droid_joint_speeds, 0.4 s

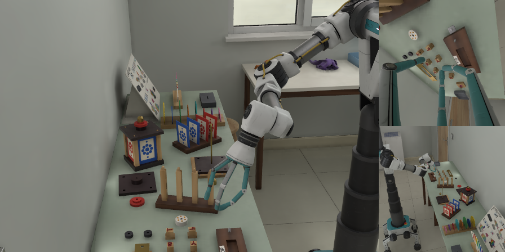R joints 59 -6 -90 79 34 -72 -30, 587 304 137, 43 24 -87, -51 86 -1, 35, tips 0 -58 199, 6 3 199, -6 3 200. Torso joints 501. Base. Camera 708 1384 872, -4 -92 -40, -100 5 -3

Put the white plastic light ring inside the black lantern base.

[0.00, -0.04, -0.01, -0.05, 0.00, 0.00, 0.00, 0.80, 0.000, 0.000, 0.000, 0.000, 0.000, 0.000, 0.000, 0.000, 0.000, 0.000, 0.000, -0.019, 0.000]
